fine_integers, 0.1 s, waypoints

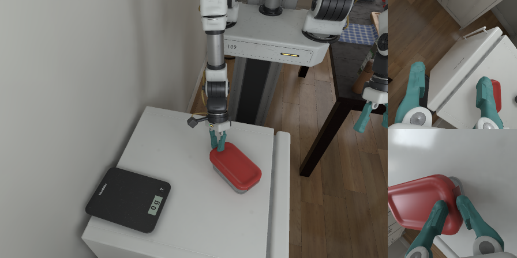R 470 -95 77, 43 15 -89, -58 -71 -40, 13. L 490 274 301, 40 9 -91, 47 -87 12, 72. Camera 1021 -50 798, -64 -14 -76, -23 97 1
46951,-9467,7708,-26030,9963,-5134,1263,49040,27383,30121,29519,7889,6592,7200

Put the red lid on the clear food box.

46786,-9588,7542,-25821,9927,-5199,8,49048,27380,30123,29510,7844,6606,7200
